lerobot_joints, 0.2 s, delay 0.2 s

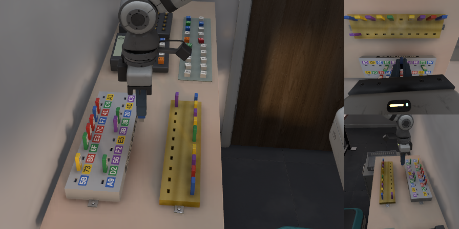R joints -7 33 91 0 56 0, 632 75 99, 0 0 -100, -14 99 0, 7. Torso joints 452. Camera 498 773 636, 8 -78 -62, -99 -12 3
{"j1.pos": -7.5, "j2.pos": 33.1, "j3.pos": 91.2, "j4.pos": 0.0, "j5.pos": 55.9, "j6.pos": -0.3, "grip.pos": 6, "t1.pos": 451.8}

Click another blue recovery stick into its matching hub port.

{"j1.pos": -14.7, "j2.pos": 40.8, "j3.pos": 77.7, "j4.pos": 0.3, "j5.pos": 61.5, "j6.pos": 59.8, "grip.pos": 0, "t1.pos": 451.7}
